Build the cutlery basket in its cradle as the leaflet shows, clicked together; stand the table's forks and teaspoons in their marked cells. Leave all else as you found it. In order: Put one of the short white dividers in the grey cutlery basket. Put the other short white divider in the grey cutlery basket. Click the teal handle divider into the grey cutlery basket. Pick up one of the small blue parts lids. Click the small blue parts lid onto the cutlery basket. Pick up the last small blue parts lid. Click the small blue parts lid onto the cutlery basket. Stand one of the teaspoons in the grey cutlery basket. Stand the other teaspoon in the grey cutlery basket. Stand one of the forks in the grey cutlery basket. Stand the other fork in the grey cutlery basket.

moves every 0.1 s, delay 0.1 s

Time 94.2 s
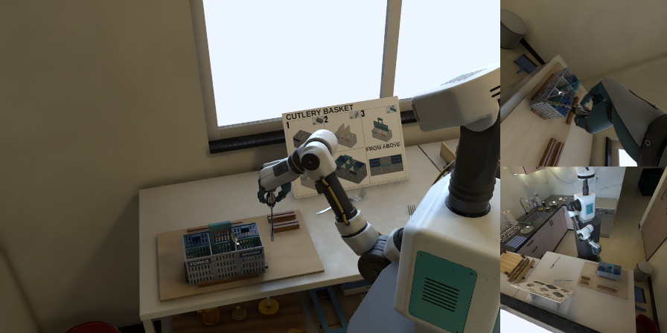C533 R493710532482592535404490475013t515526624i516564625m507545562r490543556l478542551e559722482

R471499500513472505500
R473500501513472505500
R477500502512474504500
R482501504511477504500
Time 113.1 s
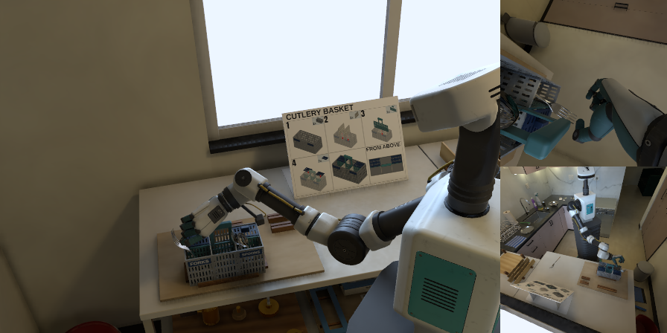C533 R435728527420553529465500406030t516516607i516578608m506544574r490540566l479539559e541708486

R526486547488507495500
R534503544486509495500
R540516537486510495500
R544524531486511495500
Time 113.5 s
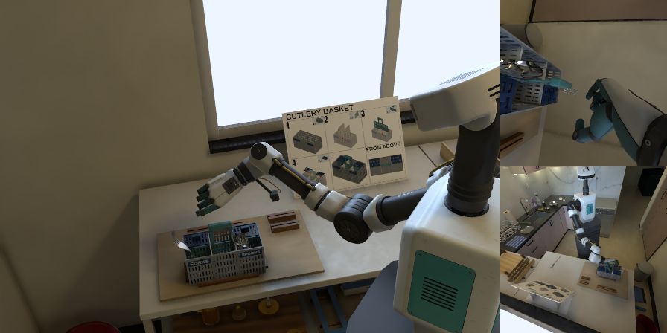C533 R448725546427563527455485412030t516516607i516578608m506544574r490540566l479539559e548705501

R546526528486511495500
R547528526486511495500
R547527524487511495500
R550527522487511494500
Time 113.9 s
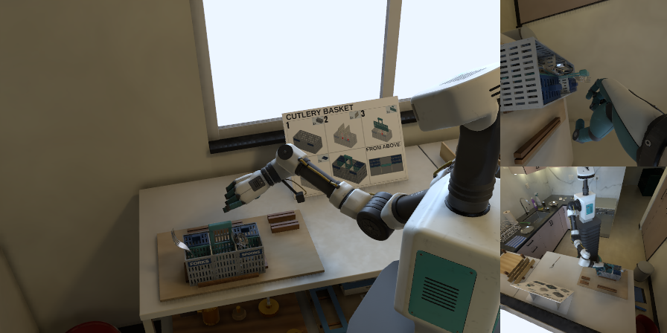C533 R468737558436573524440472425030t516516607i516578608m506544574r490540566l479539559e563710508

R551524519487511494500
R554522518487511494500
R555520517487511494500
R557517516486511494500
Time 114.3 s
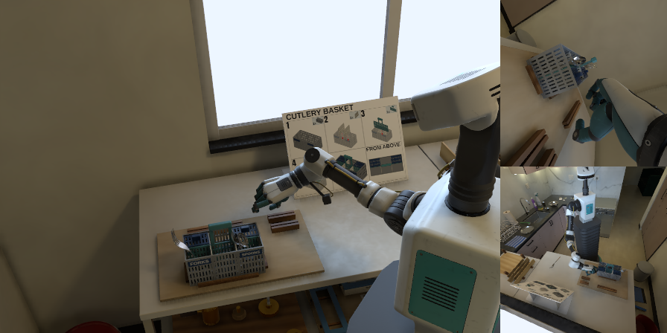C533 R490748566446582518427465442030t516516607i516578608m506544574r490540566l479539559e581714512

R558514514486511493500
R558510512486511493500
R559507510486512493500
R560506508486512492500
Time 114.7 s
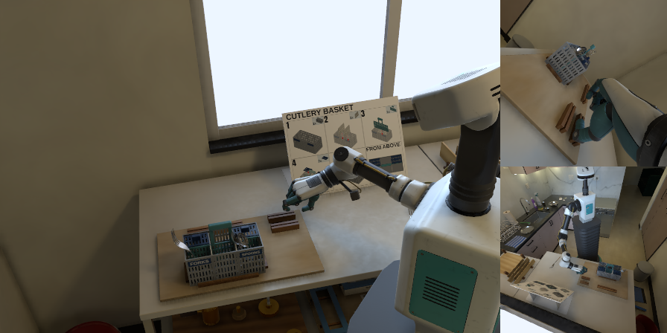C533 R515755572456590508415462463030t516516607i516578608m506544574r490540566l479539559e602712516

R560505506486511491500
R560507505487509491500
R560509505489508491500
R559510505491507491500
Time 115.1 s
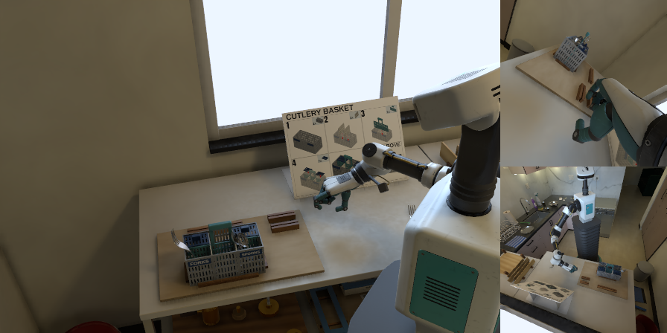C533 R541758574468595496407468483030t516516607i516578608m506544574r490540566l479539559e622702520

R560511505493506490500
R560511504495504490500
R560511504496503491500
R560509505498503491500
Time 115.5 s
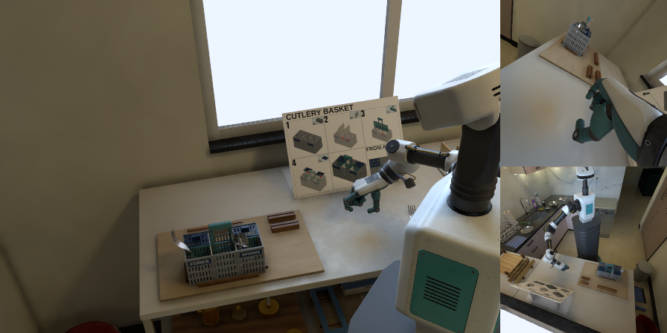C533 R567763575480597489402479494030t516516607i516578608m506544574r490540566l479539559e635691521

R560507506499502491500
R560504507500501491500
R559500507501501491500
R555495507502501492500
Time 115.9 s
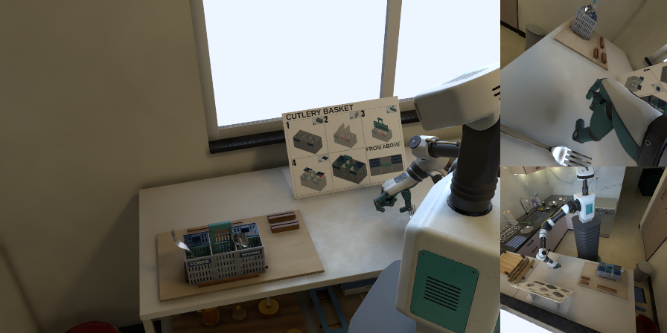C533 R593767578492599488400491497030t516516607i516578608m506544574r490540566l479539559e641681523

R549494507502501492500
R531499505
R512506501501500498500
R501506498
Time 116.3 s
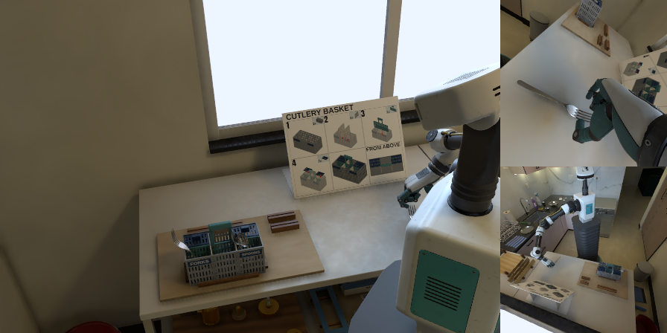C533 R611767581500600490400500498030t516516607i516578608m506544574r490540566l479539559e643673524

R499501498500500499500
hold
hold
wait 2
R498497497
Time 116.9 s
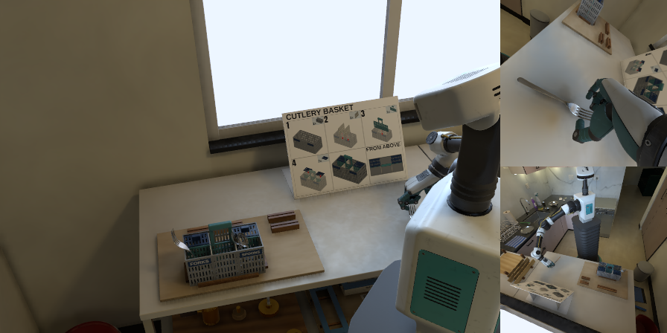C533 R611768581500600490400500498030t516516607i516578608m506544574r490540566l479539559e643676524

hold
hold
hold
R499508498t500505500i500495500
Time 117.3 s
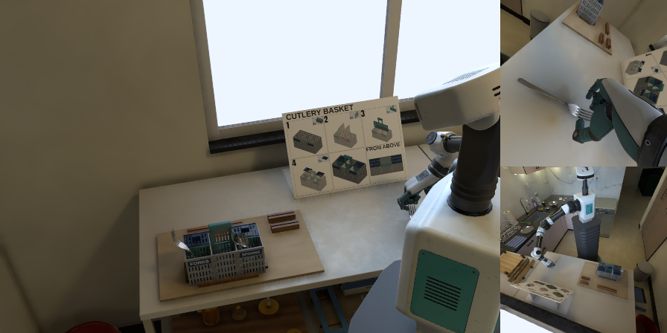C533 R610768581500600490400500498030t516516607i516578608m506544574r490540566l479539559e643676524

R498517497
R497520496i501495500
R498516497500500500500t501503500i501495500
R498509498i501495500
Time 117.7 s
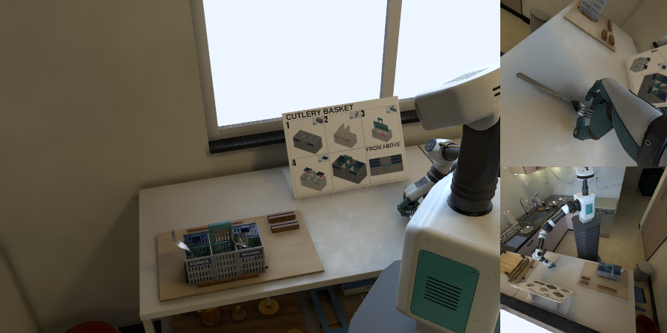C533 R610775581500599490400500498022t516521607i517572608m506544574r490540566l479539559e640684522

Ri500495500
R499498498500500500500t500502500i500495500
Rt500504499i500495500
Ri501495500
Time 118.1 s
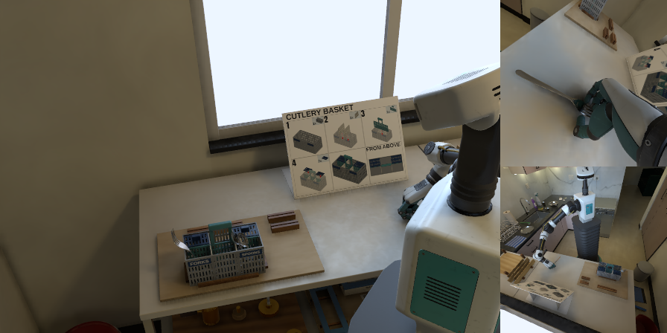C533 R610777580500599489400500498017t517523607i517566608m506544574r490540566l479539559e638687521

Rt501504500i501495500
Rt501503500i501495500
Rt500499500i500499500
Rt500502499i500497498m500500499r500500499l500500499
Rt500503499m500500497r500500497l500500498
Rt500505499i501496498l500500497
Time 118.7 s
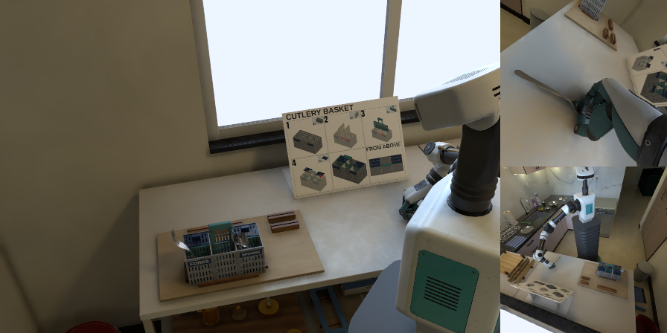C533 R610777580500599489400500498011t517526606i518562608m506544574r490540566l479539559e638687521

Ri501495498m500500497r500500497
R498496498t500504498i501494498m500500497r499500497l501501498
R492488496501499500500t500504498i501493497m500500497l501501498
R483477492501497501500t500505497i501492496m500500497r500501498l500501498
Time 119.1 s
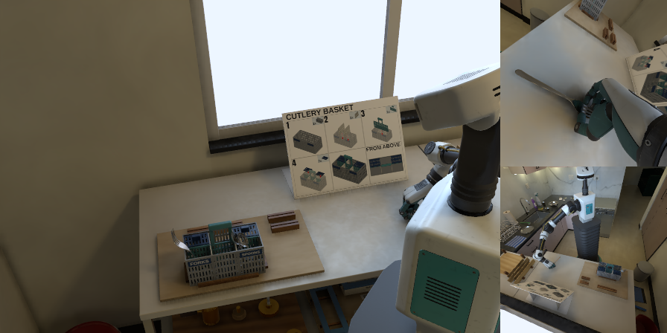C533 R610777580500599489400500498010t518528607i518563608m507544570r490540562l479540556e638687521

R470470486502495503500i501491496m500500497r500501498l500500498
R458469481503493504500
R451472478503492505500t500507496i502490495m500501498r500501498l500501498
R448473479503491506500
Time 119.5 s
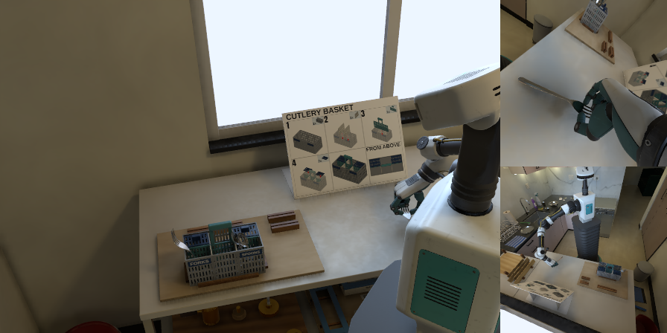C533 R598767576497600492400497491010t518528607i518563608m507544566r490541559l478540554e644672524

R448474480504491506500t499508495i502489494m500501498r500501498l500501498
R448475480504491506500
R448476479505491506500
R448476479505491506500
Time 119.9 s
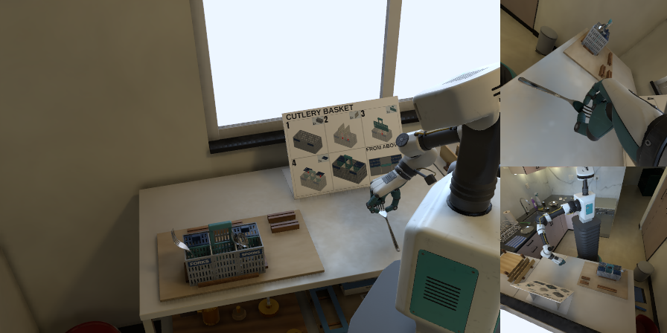C533 R576757568491600497403490478010t518529607i518563608m507545564r490542557l478542552e641661529

R449476479506490506500i502489495m500500499r500501499
R448477480506491507500
R447478480507491508500
R447478480507491507500
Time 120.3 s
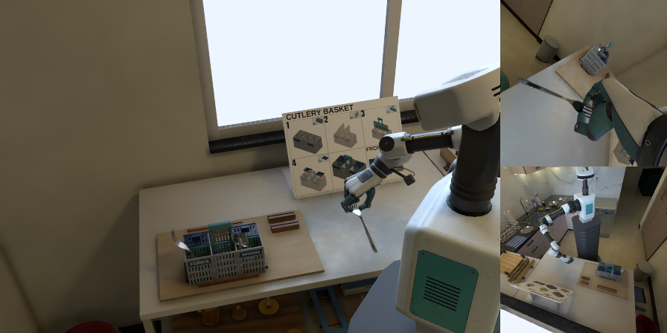C533 R554748560482598503408484464010t518529607i518563609m507545563r490543556l478542551e641669527

R446478480508491507500
R446479480509491507500
R447480480509491508500
R447479480509492508500
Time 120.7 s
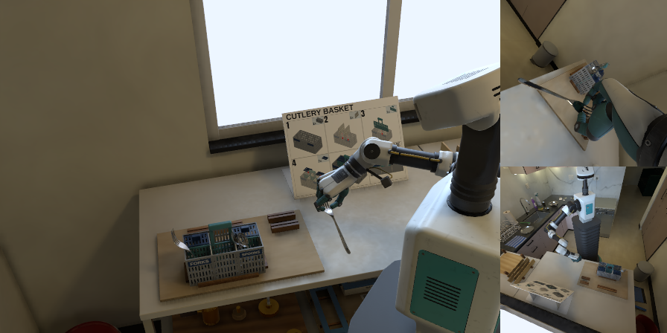C533 R531739553471595511416480450010t518529607i518563609m507545563r490543556l478542551e632695520

R447480480510492508500
R447480479510492508500
R447480478510492508500
R447480479511493509500
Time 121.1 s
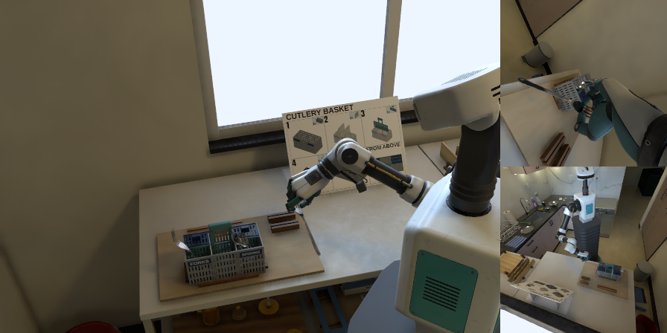C533 R509731546459589520425479437010t518529607i518563609m507545563r490543556l478542551e608715512

R447481479511493509500
R447481479511494509500
R448481479511494508500
R448481478512494509500
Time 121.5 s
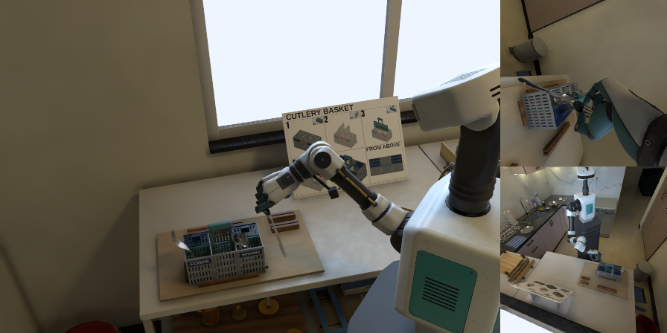C533 R486723538446579528434481427010t518529607i518563609m507545563r490543556l478542551e580723499

R448481478513495509500
R448482479512496509500
R448481480512495510500
R447482482513495510500
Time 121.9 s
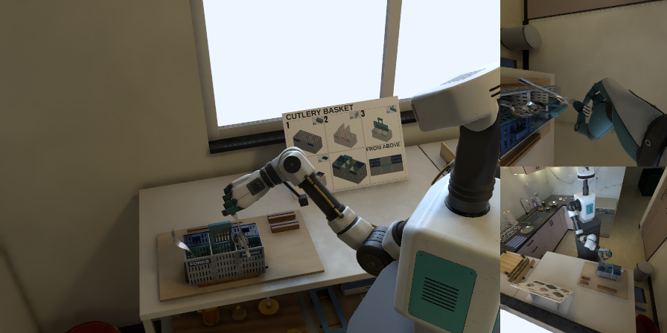C533 R463715530435566537442487419010t518529607i518563609m507545563r490543556l478542551e557720486

R446483486513496510500
R445484492512497509500
R448487500510498508500
R454489506509498507500
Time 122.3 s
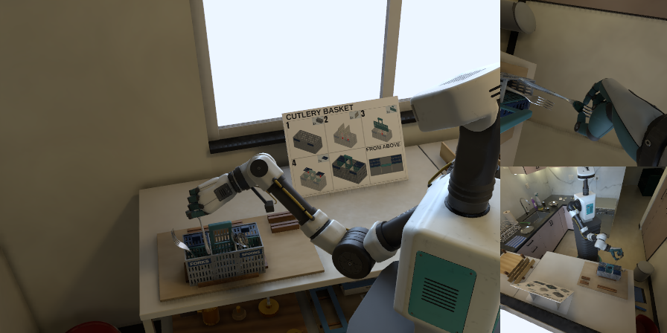C533 R439708526424550543449495414010t518529607i518563609m507545563r490543556l478542551e541711479

R467494508506499506500
R479498506504500504500
R491501503
hold
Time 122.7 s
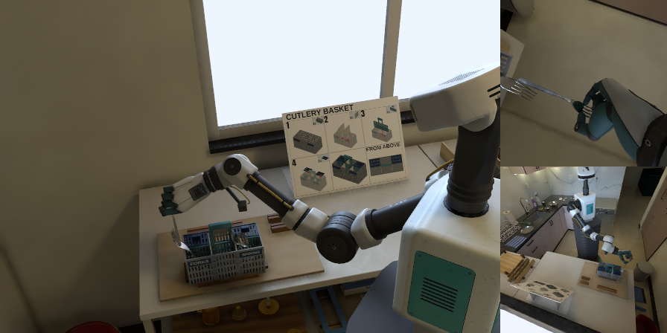C533 R423706529420539546450500413010t518529607i518563609m507545563r490543556l478542551e534702482

hold
hold
hold
hold
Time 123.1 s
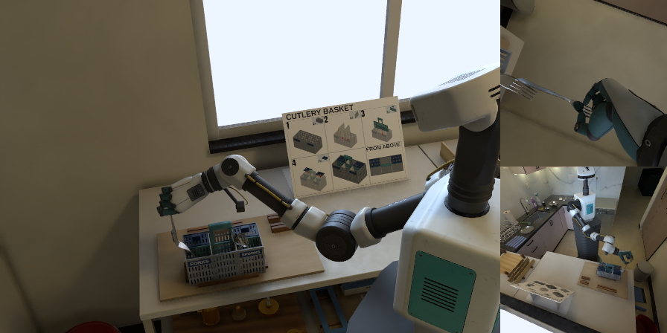C533 R423706529420539546450500413010t518529607i518563609m507545563r490543556l478542551e534701482

R501499499t498507496i502488494
R502499499
hold
hold
hold
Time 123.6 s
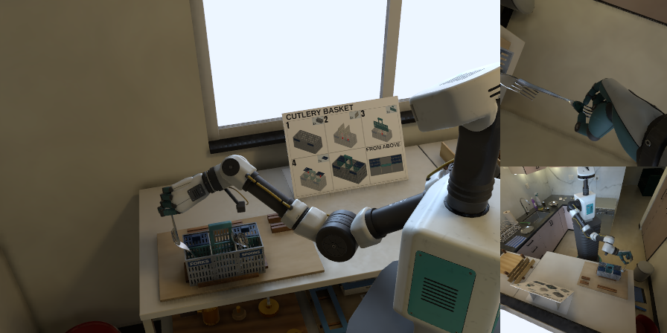C533 R423706529420539546450500413010t517529607i518563609m507545563r490543556l478542551e534702483

R508501499498498497500
R515504499496496494500
R520509499495496493500
R519514498495496493500
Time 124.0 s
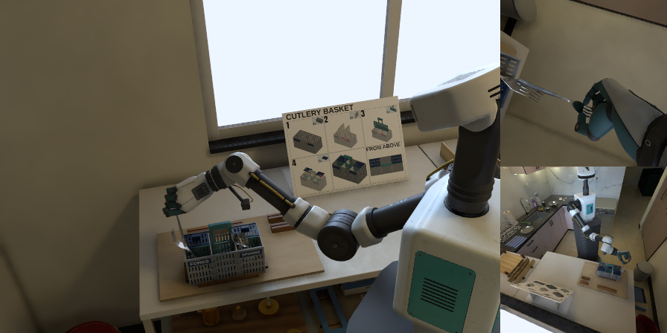C533 R427708529421544542453499412010t517529607i518563609m507545563r490543556l478542551e535703484

R514523497
R506529495
R500533494
R496532494
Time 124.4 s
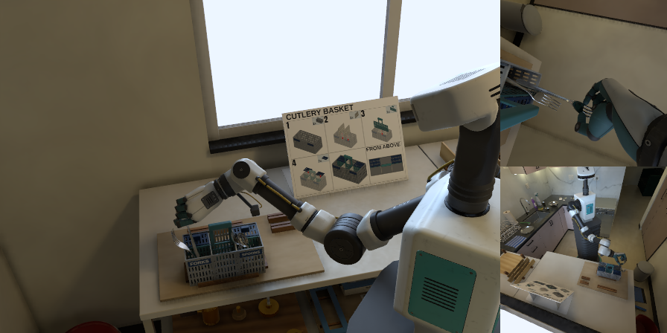C533 R432719528422550538456498410010t517529607i518563609m507545563r490543556l478542551e539706485

R495533493
R496532493
R497526494
R498518495
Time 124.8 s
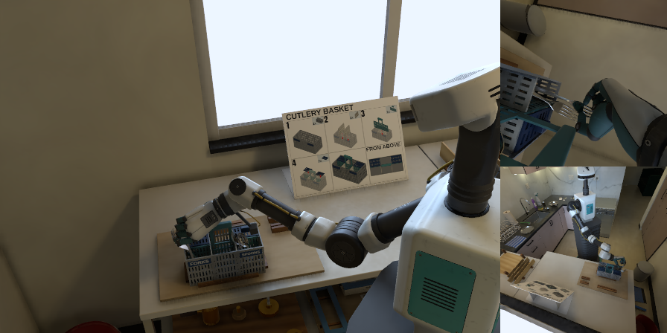C533 R430734526422550538456498410010t517529607i518563609m507545563r490543556l478542551e540708483

R499508497
hold
hold
Rt499505497i502491495
Rt500502499i501497499
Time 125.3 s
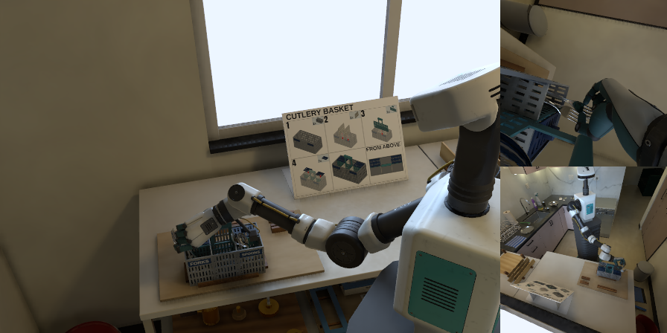C533 R429737526422550538456498410010t517529607i518563609m507545563r490543556l478542551e540708483

Rt500499500i500501500
Rt499496500i499503500
Rt499494501i499506500
Rt499487500i498515499m500499505r500498503l500499501
Rt500491500i499512499m500498507r500499503l501498505
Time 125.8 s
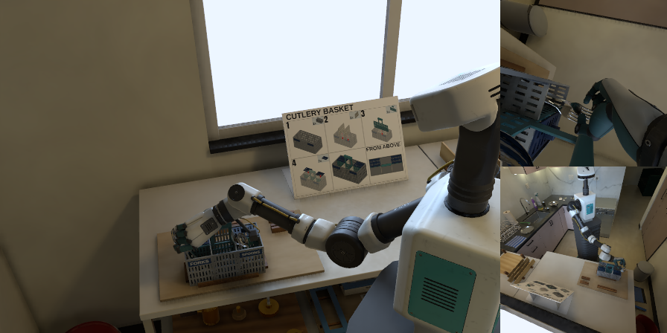C533 R429737526422550538456498410015t516525607i517566609m507545563r490543556l478542551e540708483

Rt500495499i499507499m500498508r500498507l500499504
Rm500500506l500499503
Rr500500504l500500502
Rm500501502r500500502
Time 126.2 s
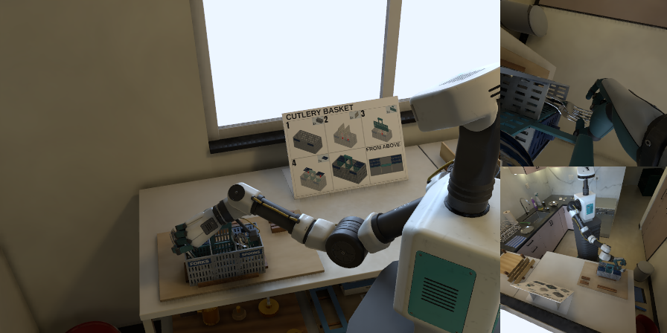C533 R429737526422550538456498410029t516517607i516577608m507543572r490541563l478540556e540708483

R501498498r500500502l501500502
R501497498
R501497498l500500502
R502496497
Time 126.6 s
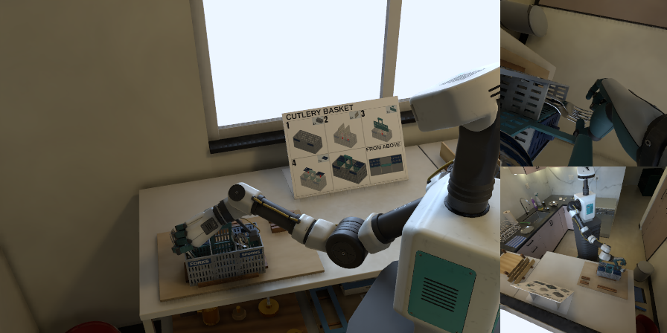C533 R429737526422550538456498410029t516517607i516577608m507544574r490541565l479540558e540708483

R510489494
R516478492500499500500l501499501
R514463494500495500500
R506451499501490501500
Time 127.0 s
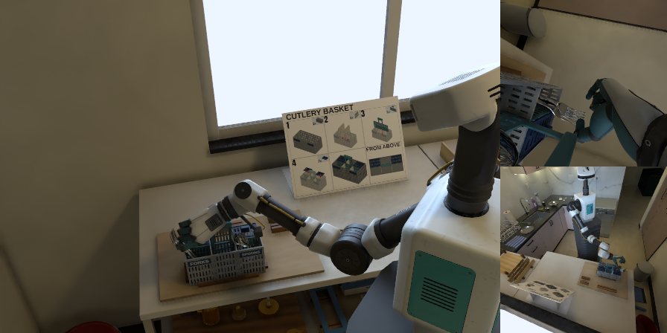C533 R434731523421550537457498410029t516517607i516577608m507544574r490541565l479539560e542711481

R500443503501487502500
R497442504501486502500
R496445504501487502500
R496452504501488502500
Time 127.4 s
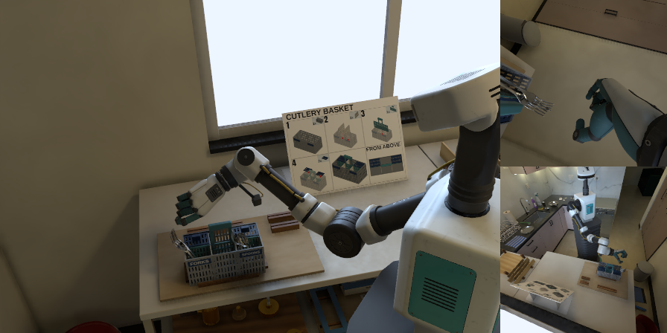C533 R433708524415547523474499404029t516517607i516577608m507544574r490541566l479539560e539705489

R493470506501492501500
R490488508501496500500
R492499505
R497499501
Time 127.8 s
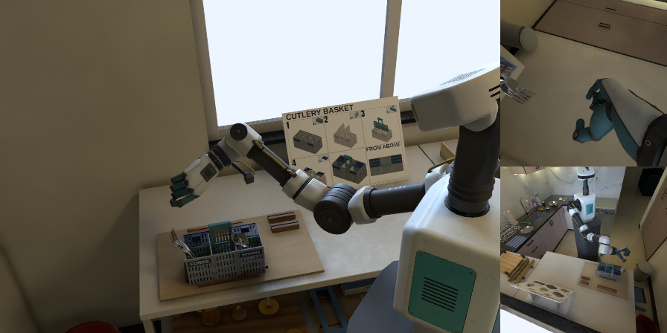C533 R430698527412546515484500401029t516517607i516577608m507544574r490541566l479539560e534693497

hold
hold
hold
hold
